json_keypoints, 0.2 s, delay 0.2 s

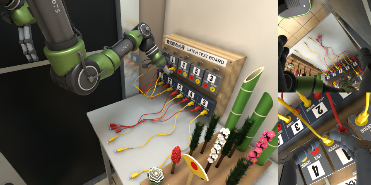R 434 -596 1024, 42 -62 -66, 90 18 40, 27, tips 0 -18 145, 12 18 146, -12 34 150. L 309 -92 1183, 8 -21 -97, 96 -26 14, 126, tips 0 75 145, 12 -74 147, -12 -74 147. Base. Camera -282 -404 1370, 83 -4 -56, -5 -100 0
{"right": {"points": [383.4, -521.2, 1103.3, 412.8, -599.7, 1014.4, 454.9, -591.3, 1033.3], "thumb": [0.0, -18.0, 145.3], "index": [11.5, 17.6, 146.4], "middle": [-11.5, 34.3, 149.8]}, "left": {"points": [300.0, -66.0, 1300.0, 379.3, -110.8, 1193.0, 239.7, -72.4, 1173.3], "thumb": [0.0, 75.2, 145.4], "index": [11.5, -74.1, 146.5], "middle": [-11.5, -74.1, 146.5]}, "base": [0.0, 0.0, 0.000]}

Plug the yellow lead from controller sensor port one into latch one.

{"right": {"points": [383.2, -521.0, 1103.3, 416.1, -598.7, 1015.8, 451.3, -591.8, 1031.6], "thumb": [0.0, -17.7, 144.9], "index": [11.5, 17.8, 146.5], "middle": [-11.5, 17.9, 146.9]}, "left": {"points": [299.9, -66.0, 1300.0, 379.2, -110.8, 1193.0, 239.6, -72.4, 1173.3]}, "base": [-0.2, 0.2, 0.000]}
